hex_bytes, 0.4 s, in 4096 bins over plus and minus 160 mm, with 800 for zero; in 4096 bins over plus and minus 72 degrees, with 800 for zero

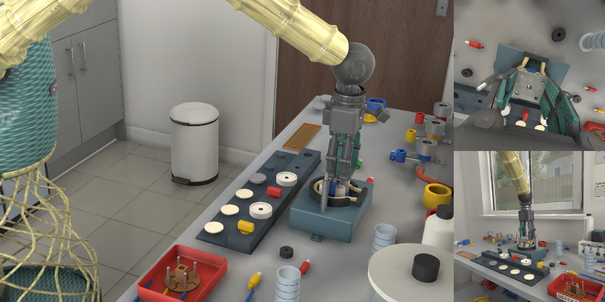R 259 615 1173, 0 100 0, -43 0 -90, 54. Camera 747, 0 45 90, 100 -1 0

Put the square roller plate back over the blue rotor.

7B280B7FF80680C80096D
